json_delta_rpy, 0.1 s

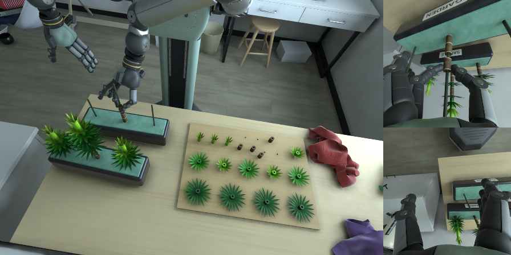R 371 -320 251, 0 0 -100, 0 100 0, 126, tips 0 -75 145, 23 74 147, 0 74 147, -23 74 147. L 475 -121 176, 49 -24 -84, 43 90 -1, 11, tips 0 15 145, 23 -78 145, 0 -13 146, -23 -78 145. Base. Camera 936 159 805, -55 -1 -84, -14 99 8

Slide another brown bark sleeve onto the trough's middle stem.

{"left": {"position": {"x": -0.1, "y": 0.0, "z": -4.2}, "grip": 0.00}}
